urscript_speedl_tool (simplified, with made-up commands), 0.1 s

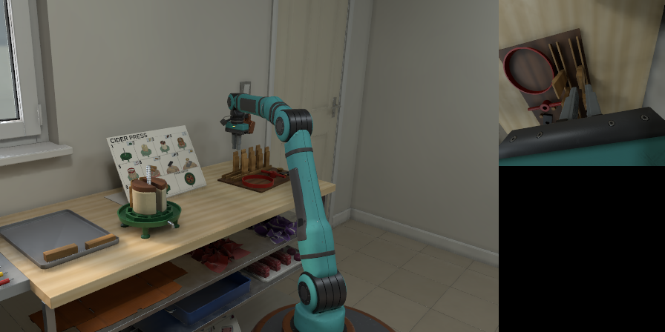R -44 517 2095, 0 100 0, -81 0 59, 14. Base. Camera 671, 1 28 96, 100 -4 0

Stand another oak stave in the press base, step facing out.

speedl(in_tool([0.009, 0.007, 0.057, -0.08, 0.01, -0.09]), a=5)
rq_move(222)
set_base([0.000, 0.000, 0.00])
